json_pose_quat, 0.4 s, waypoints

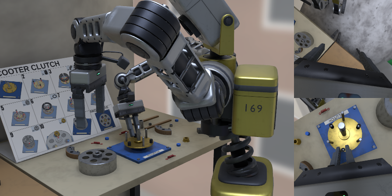R 370 -272 51, -34 32 -88, 68 73 0, 16. L 319 248 297, 0 0 -100, 0 100 0, 110. Base. Camera -76 1138 618, 26 -92 -28, -96 -27 -1
{"right": {"position": [0.370, -0.272, 0.051], "rotation": [0.224, -0.357, -0.902, -0.089], "gripper": 0.016}, "left": {"position": [0.319, 0.248, 0.297], "rotation": [0.000, 0.000, -1.000, 0.000], "gripper": 0.110}, "base": [0.000, 0.000, 0.000]}

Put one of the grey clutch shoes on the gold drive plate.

{"right": {"position": [0.364, -0.285, 0.074], "rotation": [0.205, -0.348, -0.911, -0.084], "gripper": 0.023}}
